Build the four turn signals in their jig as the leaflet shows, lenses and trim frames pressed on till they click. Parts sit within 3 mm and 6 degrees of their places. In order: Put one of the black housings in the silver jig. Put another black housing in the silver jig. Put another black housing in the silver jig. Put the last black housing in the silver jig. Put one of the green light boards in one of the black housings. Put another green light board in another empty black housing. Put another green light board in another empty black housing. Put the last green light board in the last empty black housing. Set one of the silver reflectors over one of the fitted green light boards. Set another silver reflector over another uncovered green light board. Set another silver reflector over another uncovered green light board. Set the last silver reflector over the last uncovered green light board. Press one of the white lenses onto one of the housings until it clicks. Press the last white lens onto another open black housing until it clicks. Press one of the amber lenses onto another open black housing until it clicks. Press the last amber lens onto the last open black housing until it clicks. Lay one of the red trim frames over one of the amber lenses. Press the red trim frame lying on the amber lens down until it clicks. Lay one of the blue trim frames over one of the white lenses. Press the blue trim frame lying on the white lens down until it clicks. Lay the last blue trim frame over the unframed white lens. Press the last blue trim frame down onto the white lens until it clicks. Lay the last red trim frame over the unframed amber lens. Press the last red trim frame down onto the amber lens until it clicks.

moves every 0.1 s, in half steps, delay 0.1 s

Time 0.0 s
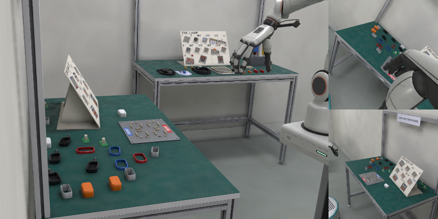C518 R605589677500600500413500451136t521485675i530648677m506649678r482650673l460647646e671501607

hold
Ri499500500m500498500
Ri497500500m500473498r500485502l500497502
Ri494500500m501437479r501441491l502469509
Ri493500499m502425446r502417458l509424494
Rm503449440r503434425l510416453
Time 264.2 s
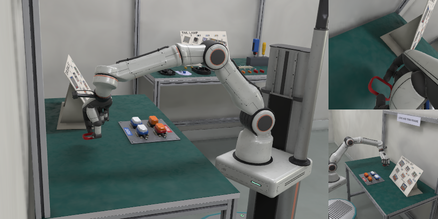C518 R441651617504600493452508587021t524537655i524596656m509562591r486559581l470558574e555565627

R554490564500464500500
R554496564500464500500
R556498568500464500500
R554496567500464500500
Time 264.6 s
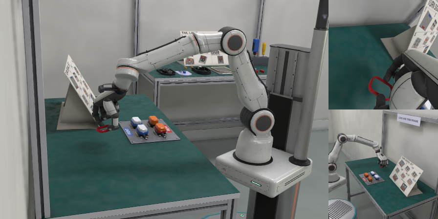C518 R452649631506600495429508570022t524537655i524596656m509564589r485560580l469559572e572553637

R553496566500464500500
R553498566500464500500
R553498566500464500500
R552498563498466499500
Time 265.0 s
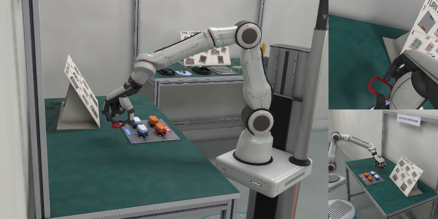C518 R463649646507600497412507547022t524537655i524596656m509564589r485560580l469559572e588548643

R547498559498468499500
R536498546500474500500
R528498536500480500500
R527498533500482500500
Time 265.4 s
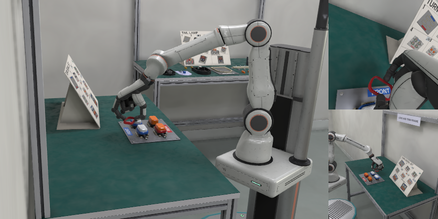C518 R473648658507600498403507525022t524537655i524596656m509564589r485560580l469559572e597546645

R525498532500482500500
R527500533501482498500
R527500533501482498500
R528500532498482499500
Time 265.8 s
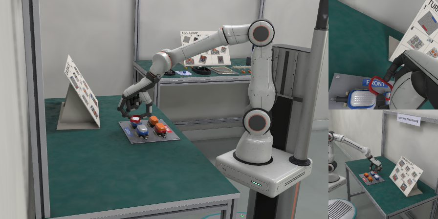C518 R478648666507600499401507511022t524537655i524596656m509564589r485560580l469559572e601546645

R531500538498478499500
R539500549501472498500
R547500559501468498500
R552502563498464499500
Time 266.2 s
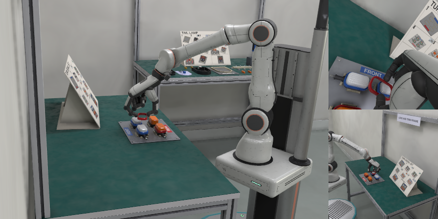C518 R485649674508600500400508494022t524537655i524596656m509564589r485560580l469559572e603546646

R547506559498466499500
R537516548501476498500
R525522530501486498500
R513516514
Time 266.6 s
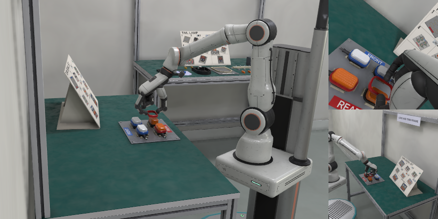C518 R495650687506600502404507471022t524537655i524596656m509564589r485560580l469559572e601546648

hold
hold
hold
hold
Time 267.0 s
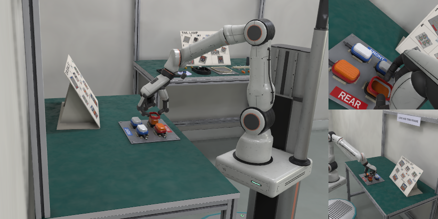C518 R496652689507600502405507469022t524537655i524596656m509564589r485560580l469559572e600546649

hold
R501500498
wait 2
R497504501499502497500
R496510503498502495500
R499520502499502497500
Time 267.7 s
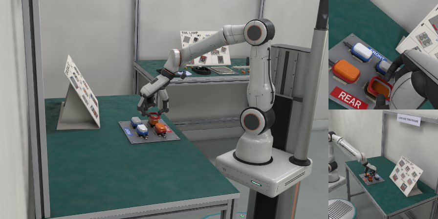C518 R496653689508600502405508469022t524537655i524596656m509564589r485560580l469559572e599546649

R500524500
R503524499
R501518498
R501508498500500500500
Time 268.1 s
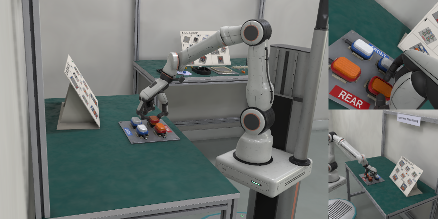C518 R496658689509600501405509470022t524537655i524596656m509564589r485560580l469559572e597547651

R501502498
hold
hold
Rt500504499i500497500
Rt500499500i500499500
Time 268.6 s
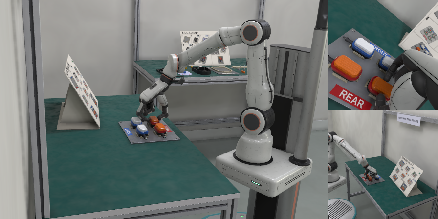C518 R496659689510600501405509470022t524537655i524596656m509564589r485560580l469559572e596547651

Ri500501500
Rt500498500i500502500
Rt500498500i500503500
Rt500497500i500503500
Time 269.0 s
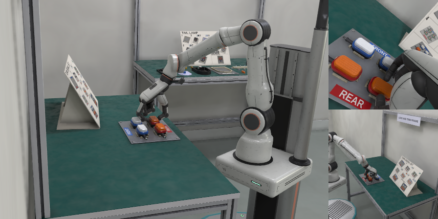C518 R496659689510600501405509470023t524536655i524597657m509564589r485560580l469559572e596547651

hold
hold
hold
Rr501500500l499500500
